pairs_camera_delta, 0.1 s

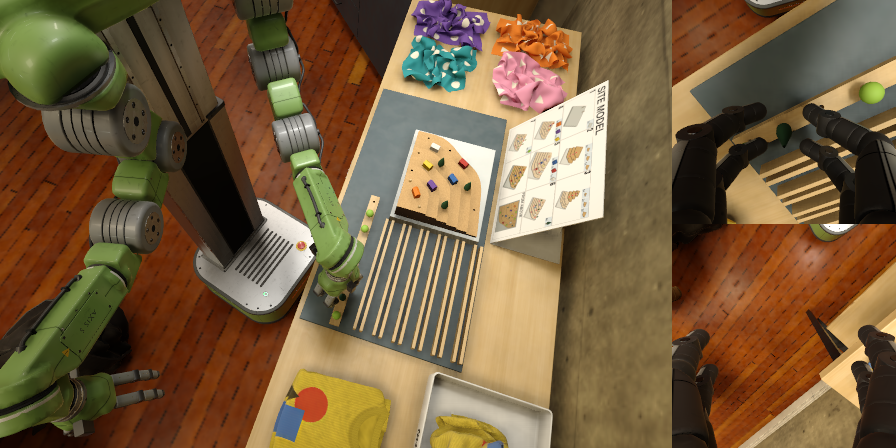R -405 328 732, -2 43 90, 91 -37 19, 126, tips 18 -74 147, 18 74 147, -18 74 147, -18 -74 147. L 5 162 990, -1 43 90, 74 -60 29, 31, tips 19 24 147, 18 -23 146, -18 -23 147, -18 24 147. Base. Camera 1028, 1 -43 -90

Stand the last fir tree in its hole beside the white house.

R: position x=+0 y=+0 z=+0 | L: position x=+0 y=+3 z=+5 rotation rx=-0.2 ry=+0.1 rz=-0.1 thumb thumb_x=+0 thumb_y=+0 thumb_z=+0 index index_x=+0 index_y=+0 index_z=+0 middle middle_x=+0 middle_y=+0 middle_z=+0 ring ring_x=+0 ring_y=+0 ring_z=+0 | base forward=+0 left=+0 turn_left=+0.0
